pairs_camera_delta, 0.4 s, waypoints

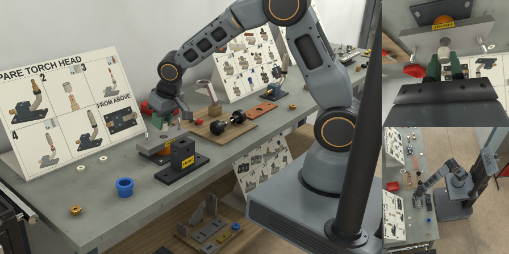R -88 -17 1182, -22 77 59, -66 34 -68, 22. Base. Camera 616, 1 -89 -45

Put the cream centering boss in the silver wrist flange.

position x=+0 y=+5 z=+1 grip=-22 | base forward=+0 left=+0 turn_left=+0.0
